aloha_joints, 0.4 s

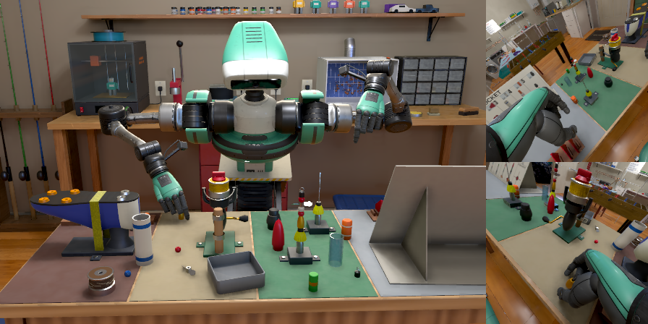R joints 122 91 -115 132 -90 42 -160, 445 -207 16, -14 31 -94, 91 40 0, 15, tips 15 26 124, 15 68 126, 7 44 74, -10 40 65, -22 40 58. L joints 136 98 -78 128 109 -86 23, 398 304 245, -4 -17 -98, -96 26 0, 15, tips 16 -26 124, 15 -68 126, 7 -43 74, -10 -40 66, -21 -39 60. Torso joints 124. Base. Camera 1652 20 545, -96 -4 -29, -4 100 -1
[2.370, 1.713, -1.366, 2.227, 1.902, -1.494, 0.401, 0.15, 0.016, -0.026, 0.124, 0.015, -0.068, 0.126, 0.007, -0.043, 0.074, -0.010, -0.040, 0.066, -0.021, -0.039, 0.060, 2.133, 1.591, -2.002, 2.299, -1.562, 0.736, -2.786, 0.16, 0.015, 0.026, 0.124, 0.015, 0.068, 0.126, 0.007, 0.044, 0.074, -0.010, 0.040, 0.065, -0.022, 0.040, 0.058, 0.124, 0.000, 0.000, 0.000]

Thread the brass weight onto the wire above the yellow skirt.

[2.370, 1.713, -1.366, 2.227, 1.902, -1.494, 0.402, 0.15, 0.016, -0.027, 0.124, 0.015, -0.068, 0.125, 0.007, -0.043, 0.074, -0.010, -0.040, 0.066, -0.022, -0.039, 0.059, 2.132, 1.594, -1.998, 2.281, -1.539, 0.739, -2.816, 0.17, 0.015, 0.025, 0.124, 0.015, 0.069, 0.126, 0.007, 0.044, 0.074, -0.010, 0.040, 0.066, -0.021, 0.039, 0.060, 0.124, 0.000, 0.000, 0.000]
